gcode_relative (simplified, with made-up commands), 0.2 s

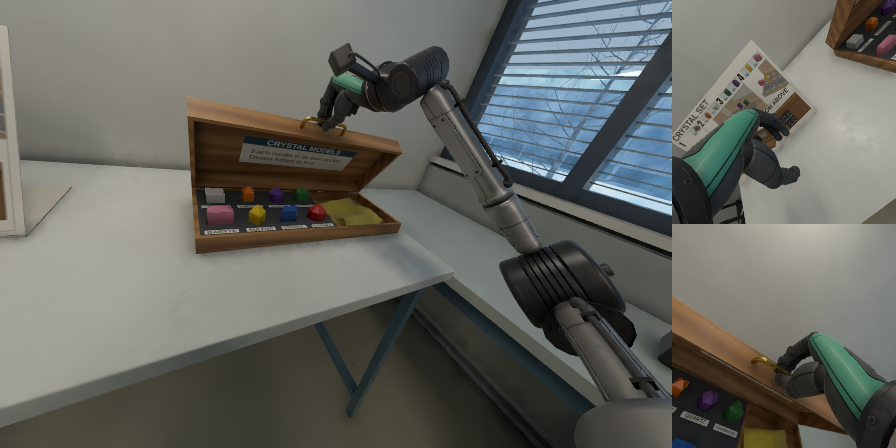R 742 -292 239, 59 0 -81, 81 0 59, 0, tips 15 42 123, 23 54 125, 6 53 124, -10 42 56, -22 42 51. L 597 269 192, -1 2 -100, -98 18 1, 50, tips 15 -14 124, 24 -79 125, 6 -79 125, -10 -40 66, -21 -39 60. Base. Head -32 5. Camera 282 -49 273, 72 -53 -45, -48 -85 23

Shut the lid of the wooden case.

T1 G91 G1 X-35.3 Y-0.3 Z-30.2 A0.3 B-1.1 C0.1 S0.0
T2 G91 G1 X0.0 Y0.0 Z0.0 A0.0 B0.0 C0.0 S50.5
